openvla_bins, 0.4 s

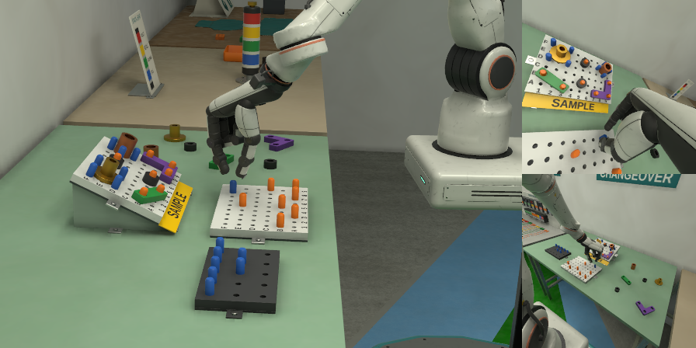R -56 -15 1713, -3 95 31, -82 -20 54, 7, tips 21 46 176, 22 86 178, 10 64 90, -14 60 81, -31 58 74. Camera 591, 3 -95 -31

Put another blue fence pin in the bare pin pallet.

125 140 58 128 128 128 11 128 128 128 128 128 128 127 127 138 128 125 135 128 128 131
